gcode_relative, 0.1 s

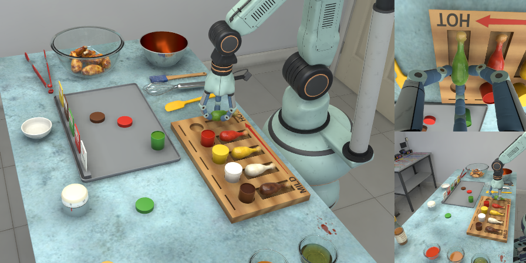R 249 -26 61, -1 0 -100, 48 88 -1, 30, tips 0 -24 146, 20 12 146, -20 11 146. Base. Camera 822 978 871, -36 -71 -61, -91 41 7

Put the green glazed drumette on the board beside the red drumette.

G91 G1 X1.3 Y-1.4 Z-5.6 A0.0 B0.0 C0.2 S15.4
